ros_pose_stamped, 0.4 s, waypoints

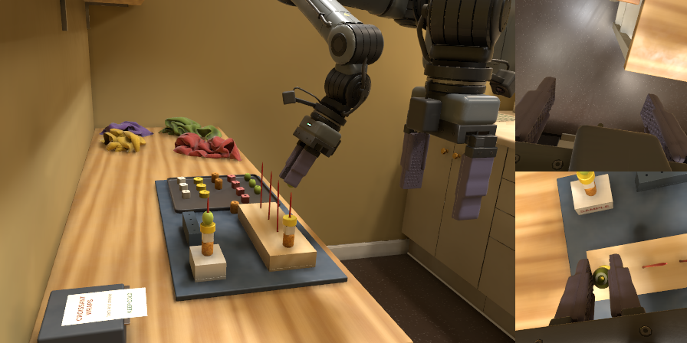R 444 12 198, 50 -1 -87, -1 -100 0, 20. L 390 372 294, 0 0 -100, 0 -100 0, 94. Base. Camera 746 806 471, -27 -92 -30, -96 27 4
right_pose: {position: {x: 0.4440, y: 0.0118, z: 0.1982}, orientation: {x: 0.966, y: -0.004, z: 0.259, w: 0.002}}
right_gripper: {position: 0.0197}
left_pose: {position: {x: 0.3904, y: 0.3722, z: 0.2935}, orientation: {x: -1.000, y: 0.000, z: 0.000, w: 0.001}}
left_gripper: {position: 0.0940}
base: {forward: 0.0000, left: 0.0000, turn_left: 0.000}

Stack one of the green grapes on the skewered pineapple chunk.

right_pose: {position: {x: 0.4451, y: 0.0167, z: 0.1733}, orientation: {x: 0.966, y: -0.004, z: 0.260, w: 0.001}}
right_gripper: {position: 0.0181}
left_pose: {position: {x: 0.3905, y: 0.3722, z: 0.2930}, orientation: {x: -1.000, y: 0.000, z: 0.000, w: 0.000}}
base: {forward: 0.0001, left: -0.0002, turn_left: 0.000}
